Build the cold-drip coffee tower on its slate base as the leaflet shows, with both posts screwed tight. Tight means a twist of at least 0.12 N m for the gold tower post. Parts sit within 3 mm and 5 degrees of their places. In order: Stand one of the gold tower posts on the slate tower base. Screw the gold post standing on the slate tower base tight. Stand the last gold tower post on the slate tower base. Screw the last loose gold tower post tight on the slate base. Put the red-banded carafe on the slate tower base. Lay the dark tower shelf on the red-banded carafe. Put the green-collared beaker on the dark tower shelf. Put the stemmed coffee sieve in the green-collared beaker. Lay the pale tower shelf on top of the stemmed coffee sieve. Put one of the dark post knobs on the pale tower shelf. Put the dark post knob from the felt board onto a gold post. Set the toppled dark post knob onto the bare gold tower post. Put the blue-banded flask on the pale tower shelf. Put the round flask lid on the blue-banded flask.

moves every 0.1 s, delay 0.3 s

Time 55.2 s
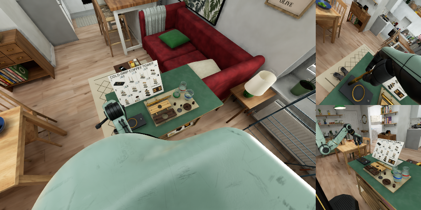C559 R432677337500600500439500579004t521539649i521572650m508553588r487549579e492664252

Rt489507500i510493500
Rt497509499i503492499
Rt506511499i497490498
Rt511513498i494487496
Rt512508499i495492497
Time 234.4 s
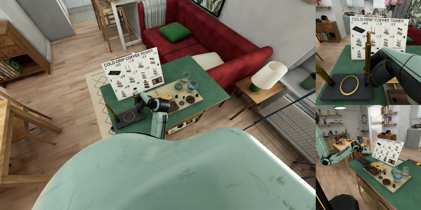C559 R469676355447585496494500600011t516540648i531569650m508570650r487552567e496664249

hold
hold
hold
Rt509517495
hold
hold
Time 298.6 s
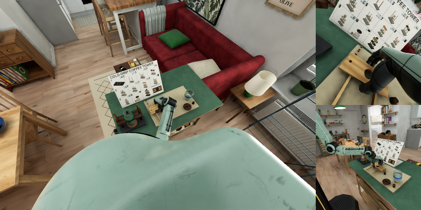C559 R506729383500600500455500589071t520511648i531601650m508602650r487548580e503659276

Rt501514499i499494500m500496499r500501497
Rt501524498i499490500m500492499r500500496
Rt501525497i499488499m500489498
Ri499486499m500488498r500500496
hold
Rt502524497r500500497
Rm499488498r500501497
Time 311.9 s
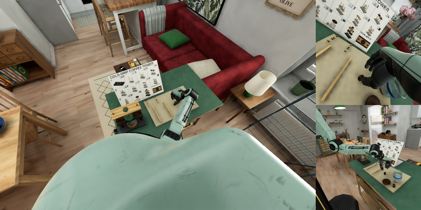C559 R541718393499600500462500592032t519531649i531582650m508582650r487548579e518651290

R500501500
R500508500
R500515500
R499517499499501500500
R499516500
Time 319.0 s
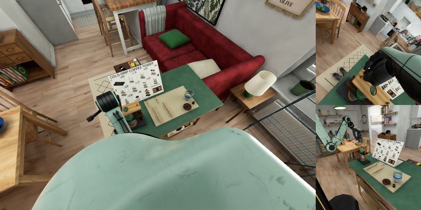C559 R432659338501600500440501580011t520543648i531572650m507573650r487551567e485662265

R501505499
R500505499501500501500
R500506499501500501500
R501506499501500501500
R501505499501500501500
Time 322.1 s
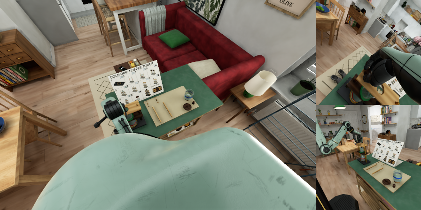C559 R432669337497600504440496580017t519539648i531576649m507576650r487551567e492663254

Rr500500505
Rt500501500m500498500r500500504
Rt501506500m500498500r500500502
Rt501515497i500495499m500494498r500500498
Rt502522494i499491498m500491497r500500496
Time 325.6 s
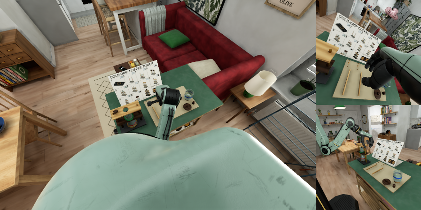C559 R512668361498600502488497599032t519530648i530581650m508582650r487548579e502662265

R547518513500511498500
R547520513500511498500
R545522514500511499500
R544524514500512499500
R544525515500512499500
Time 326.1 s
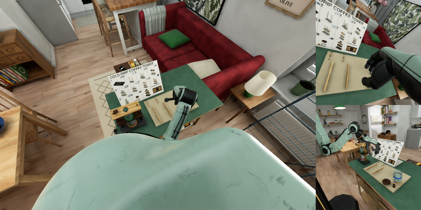C559 R539677368499600502508498600032t519530648i530581650m508582650r487548579e508660270

R541526516500512499500
R539528518500513499500
R537531521500514499500
R534533523500514498500
R529533524501513498500
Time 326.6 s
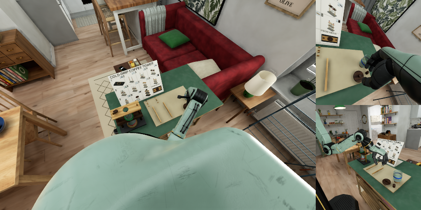C559 R564691376499600500530500595032t519530648i530581650m508582650r487548579e516657277

R523533525501512499500
R516532525500512499500
R510528523500510498500
R505521519501507498500
R501513514501504499500
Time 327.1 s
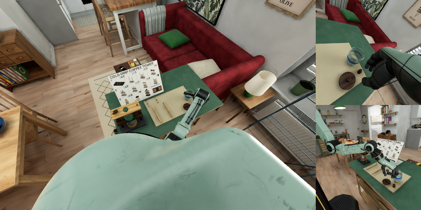C559 R581710389498600499553502585032t519530648i530581650m508582650r487548579e523650290

R499506507
hold
R499500500501500499500
hold
hold
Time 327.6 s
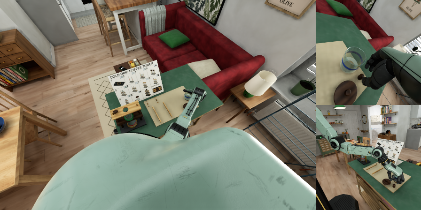C559 R583718396499600499561501579032t519530648i530581650m508582650r487548579e526646296

R499508501
R499516500
R500517499
R500515500
R500514500
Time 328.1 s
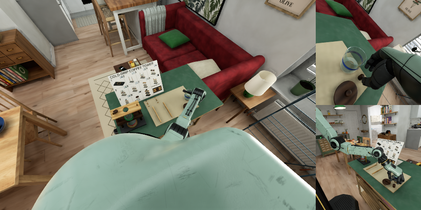C559 R583721396500600500561500579032t519530648i530581650m508582650r487548579e526645297

R499513500
R500511499
R500509499
R500504500
hold
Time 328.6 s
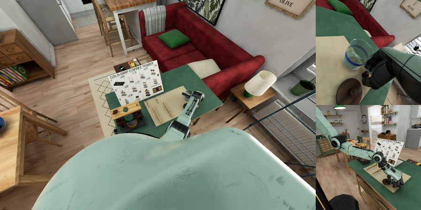C559 R583729396499600500561500579032t519530648i530581650m508582650r487548579e527643299

hold
hold
Rt500503500i500498500m500496500
Rt500505500i500496500m500495500
Rm500495500
Rt500504500i500496500m500495500
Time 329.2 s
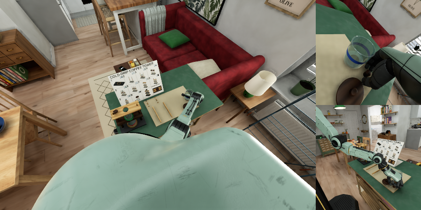C559 R583730396500600500561500579031t520531648i530581650m508581650r487548579e527643300

Rt500503500i500496500m500495500
Rt500503500i500496500m500495500
Rt500503500i500496500m500495500
Rt500499500i500496500m500499500
Ri500496500
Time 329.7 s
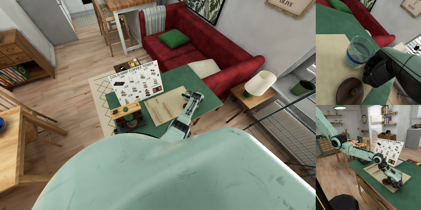C559 R583730396500600500561500579018t520537648i530575650m508573650r487548579e527643300

Ri500496500m500501499
Ri500495500
Rt500506499i500499499m500497499
Rt501513497i499497498m500494498r500500497
Rt501513497m500493498r500500496
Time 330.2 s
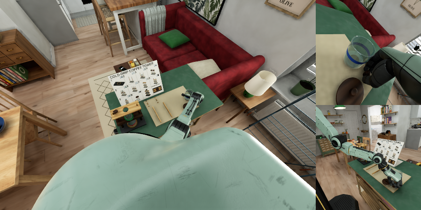C559 R583730396500600500561500579016t520535649i531569650m508572650r487548579e527643300

Rt501513496i499496498m499492497
R500500500t501515495i499494498m499491496r500500496
Rt501516495m499490496
Ri499493498r500500497
Rr500501497
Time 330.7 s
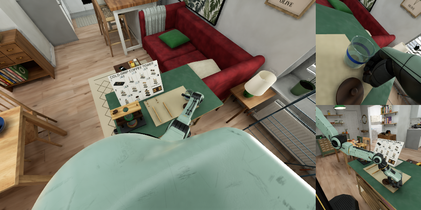C559 R583730396500600500561500579012t520539648i530569649m508572650r487548575e527643300

R500495500t500517495m500489496r500501497
R500486500m500489495r500501497
R500479495500498499500t500518494r500501497
R499476487500495500500t500519493i498493497m499488494r500501498
R495475480500491501500t501522493i498492497m499487494r500502499
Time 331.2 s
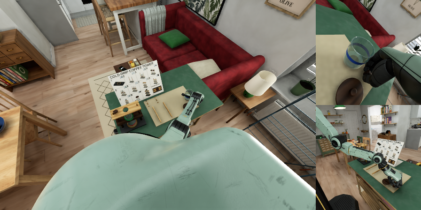C559 R583728396500600500561500579011t520539648i530568649m508571650r487549570e526644298

R489474477500488500500t501522492i498491497r500502499
R485475475499487500500
R477474474499487501500
R470472474500487501500
R464472476499488501500
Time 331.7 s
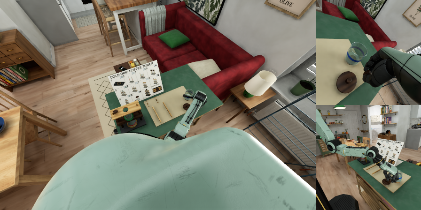C559 R579713386501600500546499589011t521540648i530568649m508571650r487552567e521653285

R460472478499489501500
R457473481499490501500
R455474483499490501500
R454475485499491501500
R452476487499492502500t500521493m499486494
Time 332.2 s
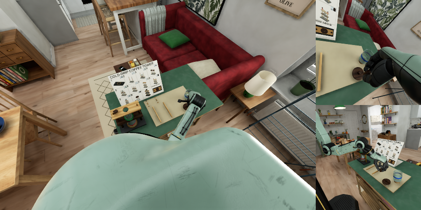C559 R559697373501600501526499597011t521540648i530568649m508571650r487552567e511660271

R452476488499493502500
R451476488499493501500
R451477490499493501500
R451478491499494501500
R450478491499494501500
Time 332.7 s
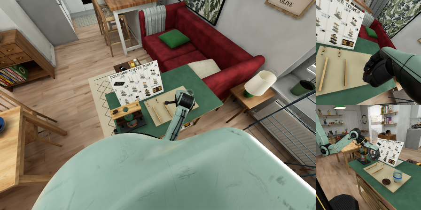C559 R533684365501600501512499599011t520539648i530567649m508571650r487552567e503662262

R450478492499494501500
R450478493499495501500
R450479493499495501500
R450479494500494502500
R449479494500494502500t499522492i499492497m499486493
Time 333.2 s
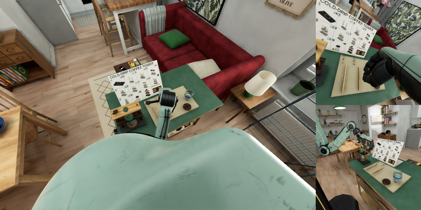C559 R506671360501600500501500600011t520539648i530567649m508571650r487552567e498663260

R450479494499495501500
R453480495499495501500
R459484496499496501500
R467488497500497501500
R478497498500497501500
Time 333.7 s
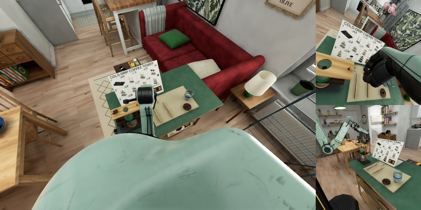C559 R481661357500600500492500600010t520540648i530567649m507571650r487552567e495662264

R487506499
R495508499
hold
hold
hold
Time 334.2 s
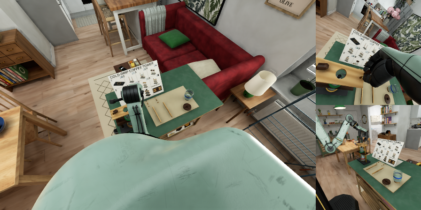C559 R468659355500600500488500599010t520540648i531567649m507571650r487552567e491662267

R499501500
R499504499501500499500
R500505499
R500505499501500499500
R500505499
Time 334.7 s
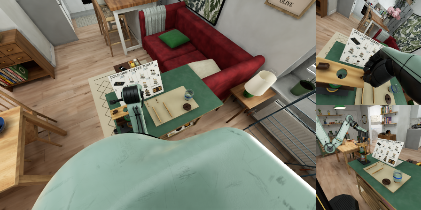C559 R467660355500600501488499599010t520540648i531567649m507571650r487552567e491662265

R500505499501500499500
R499505500
R499505499501500499500
R500505499
R500505499501500500500
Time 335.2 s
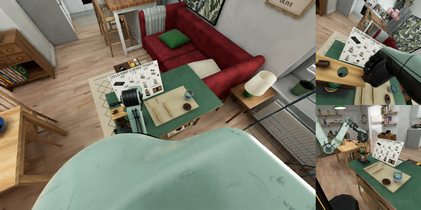C559 R467662355502600502488498599010t520540648i531567649m507571650r487552567e492662262

R500505500501500500500
R500504500i498494497m500485492
R500504500
R500504500
R500503499t499521493
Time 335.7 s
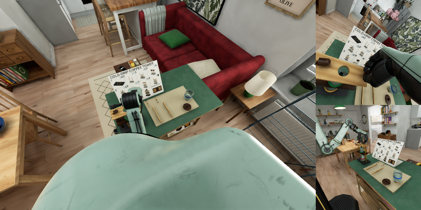C559 R467665355503600503488497599010t520540648i530567649m507571650r487552567e492663260

R500504499
R499506500
R499506500
R500505499
R500504499
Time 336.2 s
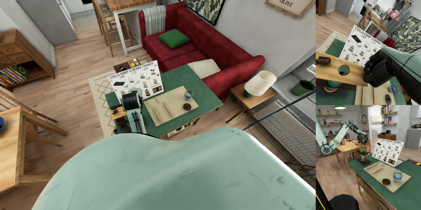C559 R467667355503600503488497599010t519540648i530567648m507571649r487552567e493663258

R500503499
hold
hold
Rt500518494i499495499m500487494
Rt500508498i500498500m500494498
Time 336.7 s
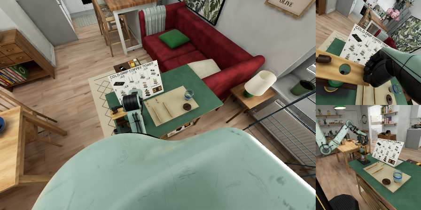C559 R467669354503600504488497599010t519540648i530567648m507571649r487552567e493663256

Rt500499500i500500499m500499500
Ri500500499m500500499
Rt500499500i500501500m500500499
Rm500500499
Rt500498500i500502500m500502500
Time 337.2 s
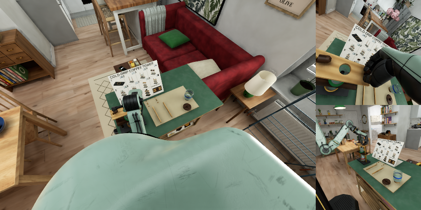C559 R467669354503600504488497599013t519538648i530568648m507573650r487552567e493663256

Rt500494500i500508500m500506500r500499502
Rt500493500i500512500m501507500r500497507
Ri500510501r500497508
Ri500504501r500498508
R500494500m500500501r500499505
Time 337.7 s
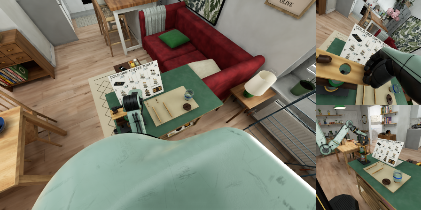C559 R467669354503600503488497599022t519534648i530574649m507578649r487551568e493663256

R500488500r500500504
R500483501t501501500
R499481501
R500487500
R500495500
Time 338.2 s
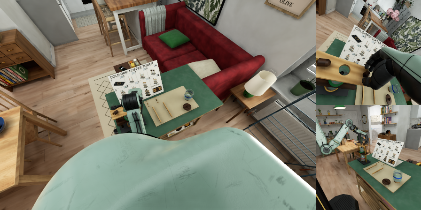C559 R467666354503600504488497599031t519531648i530580650m508581650r487548579e493663258

hold
hold
Rt500499501i500502501
Rt500492502i499511502m500492494
Rt500477503i496526503m499478477
Rt500468501i494532500m499474458
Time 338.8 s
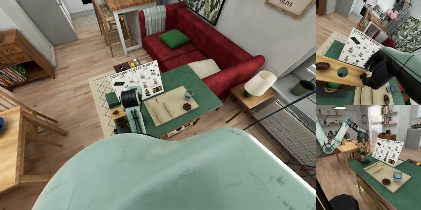C559 R467661354503600503488497599030t519531648i530581650m508581650r487549580e492663262

Rt501468498i494532496m499485454
Rt500477496i493519495m501494469
Rt500487497m501498486
Rm501498492
Ri499501500
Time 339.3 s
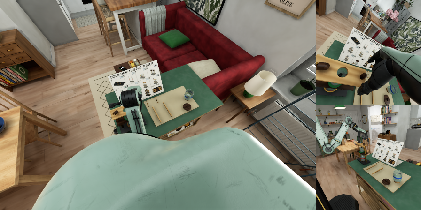C559 R467661354503600503488497599076t520493649i523622649m507554597r487549580e492663262

Rm500500497
Ri500498501
R498499499500498502500t500504501i500489502
R494499497500496505500t500507501i500486501
R491499496498494508500t500510501i500487500
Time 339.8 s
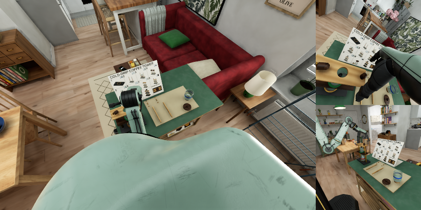C559 R467661354503600503488497599082t519487647i520625648m508552590r487549580e492663262

R488499494497492511500t500510500i500490500
R486499494497491513500t500510500i500490500
R485499493496490514500t500510500i500489500
R484499493495490514500t500511500i500489500
R484499494494490514500t500511500i500489500
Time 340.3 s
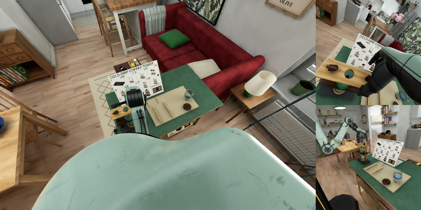C559 R461661352486599499476497597058t520501649i520605650m508552590r487549580e493663261

R484500494494490514500t500511500i500489500
R484500494494490514500t500511500i500489500
R483500494493490514500t500511500i500495500
R483500494492490513500t500510500i500495500
R485500495492491512500t500499500i500498500
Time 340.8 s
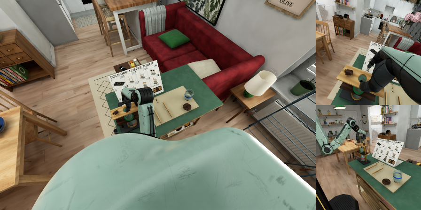C559 R451660347462591484457498590033t520517649i520587650m508552590r487549580e495662263

R486500496493492511500t500504499i501490498m500501498r500500499
R488500496494493509500t500501500i500499500m500501500r500500501
R492500497495495506500t500505500
R495500498497497503500t500504500m500500501r500500501
Rt501508498i501492498m500500499r500500498
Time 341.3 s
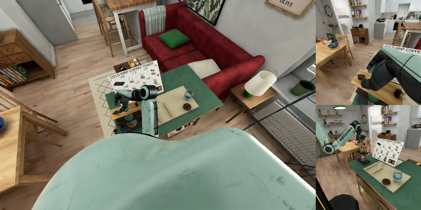C559 R442659343448578464443500582021t520526648i521579649m508553588r487549579e495662267

Rt500501500i499500500m500500501r500500499
Rt499500500m500500501
Rt499497501i499506501m500500501r500500501
R498504499t499495500i499506500
R495511498500499500500
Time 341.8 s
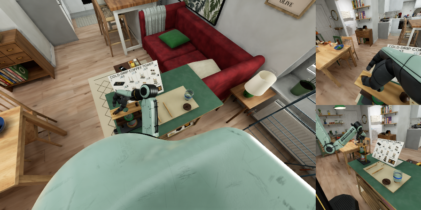C559 R440659343447575461440500580016t520531648i520580649m508552589r487549579e495661269

R494514497t500497500
R494514497501499501500
R495513497501499501500
R497512498500499500500
R499510499
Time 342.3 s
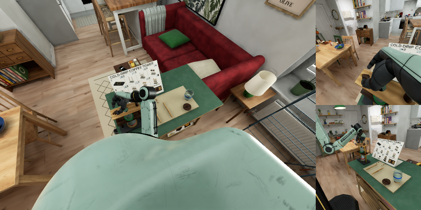C559 R438664342448575460439500580025t519525648i519587650m508553590r487549580e495662266

R500508499
R500505500
hold
hold
hold
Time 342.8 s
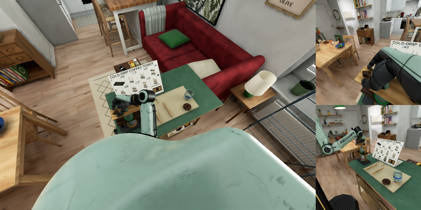C559 R437670341448575460438499579025t520525648i520587650m508553590r487549580e495662263

hold
R500501499t499504500i500497500
Rt499505500i500496500
R500500499i500495500
Rt499504500i500495500
Rt500504500i501495500
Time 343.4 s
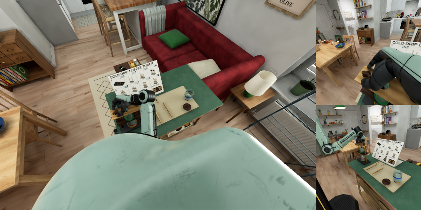C559 R437670341448575460438499579023t520527648i520586650m508553590r487549580e495662263

Ri501495500
Rt500504500i501495500
Rt499504500i500495500
Ri500495500
Rt499504500i500495500
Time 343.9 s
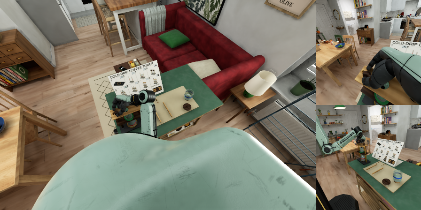C559 R437670341448575460439500579014t520532649i521579650m508552590r487549580e495662263

Rt500504500i501495500
Rt500502499i500498499
Rt501507498i501493498m500500498r500500498
Rt501510497i501491497m500499496r500500496
Rt500508498i501493498
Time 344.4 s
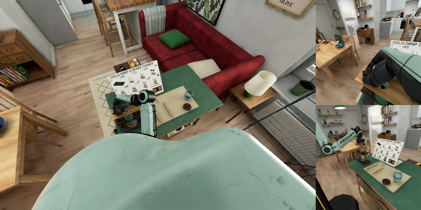C559 R437669341448575460439500579008t520536649i521573651m508552590r487549580e495662263

Ri501493498m500500496r500500496
Rm500500496r500500497
Rt501508498m500500496r500500497
Rm500500496r500501497
hold
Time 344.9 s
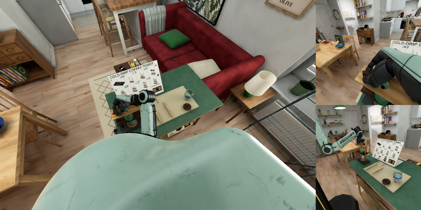C559 R437670341448575460439500579006t519537648i521572650m508552585r487549575e495662263

Rm500500496r500501497
hold
Rm500500497r500501497
hold
Rm500501498r500501498
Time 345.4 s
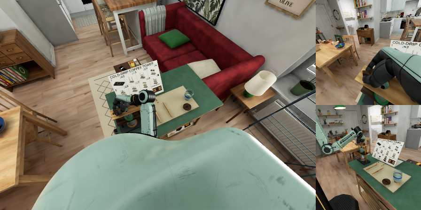C559 R437670341448575460439500579006t519537648i521572650m508552578r487550570e495662263

hold
R502495501501500498500
R503490502503500497500
R502491501505500494500
R500495500506501491500
R498497499508501489500i501492497m500501500r500501500
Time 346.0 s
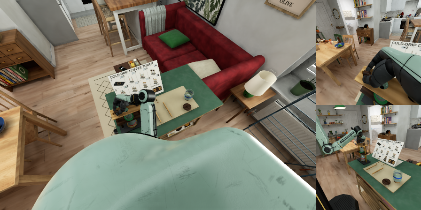C559 R438667341450577461439499579007t519537648i521572650m508553576r487551567e495662264

R498498499510500487500i501493498
R499498499510500486500t501509498i501491498
R499498498510501486500t502511497i502489497
R498498498510501486500t501513497i502487496
R498498499510501486500t502514496i503485495
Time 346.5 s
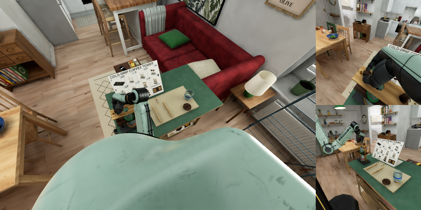C559 R439666342466590474439500579007t519537648i521573650m508554576r487552567e493662264

R498498499510501487500t502516495i503484494
R498499498510500487500t502517495i503483494
R498500498510500486500
R498499499510501486500
R497500499510501486500
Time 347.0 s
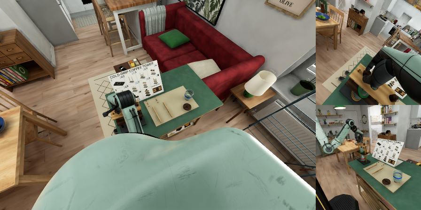C559 R439666342493600495441500581006t520537648i522572650m508554576r487552567e490663261

R497500498510501487500
R497501497510500487500
R498502498510500486500
R497502498510501486500
R497502498510501486500
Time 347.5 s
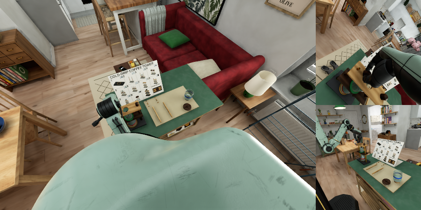C559 R439666342520597514442500582006t519537648i522572650m508554576r487552567e488663257

R497503498510500486500
R497503498510500487500
R497503498511501487500
R498503498510501487500
R498503498509500487500t504517495
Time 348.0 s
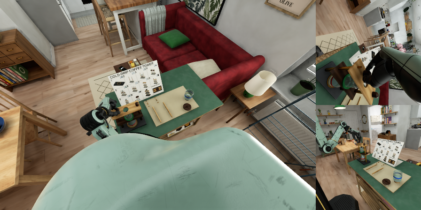C559 R438666341542585530443499582006t519537648i522572650m508554576r487552567e488663254

R498503499508500488500
R498503499507501491500
R499502499505500494500
Rt501515496i501486495
R500500500t501514496i501487496
